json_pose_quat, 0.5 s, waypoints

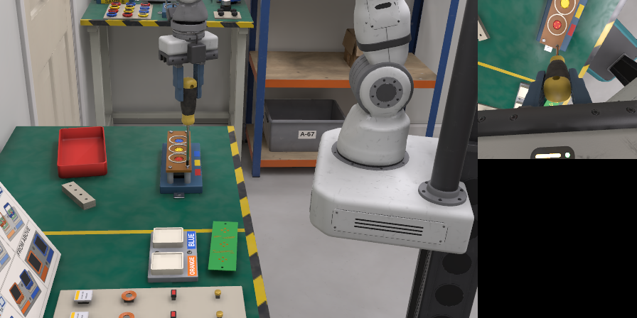R 446 73 232, 0 0 -100, -74 -67 -1, 31. Base. Camera 135 1241 691, 15 -88 -45, -98 -19 4
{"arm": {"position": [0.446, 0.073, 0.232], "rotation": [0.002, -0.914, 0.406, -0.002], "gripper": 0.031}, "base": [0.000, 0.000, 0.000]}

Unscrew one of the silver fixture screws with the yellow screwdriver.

{"arm": {"position": [0.447, 0.073, 0.237], "rotation": [0.002, -0.929, 0.371, -0.002], "gripper": 0.000}}
